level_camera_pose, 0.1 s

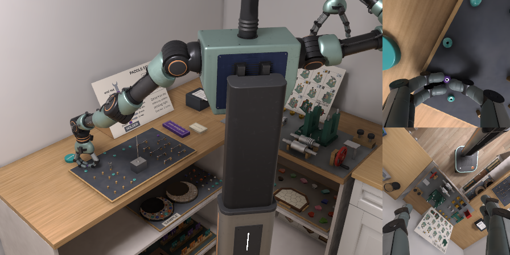R 553 620 1713, 0 100 0, -99 0 -12, 126, tips 0 -75 146, 12 74 147, -12 74 147. L -473 1235 1660, 0 100 0, 96 0 -27, 4, tips 0 13 129, 12 -11 131, -12 -6 130. Base. Camera 2066, 0 52 85, 100 0 0
R638655678500600500401500488126t500500500i500500500m500500500 L382809665500600500596500473004t500500500i500500500m500500500 B500500500

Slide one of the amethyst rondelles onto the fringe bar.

L382809665500600500596500473000t500497499i500503499m500500499
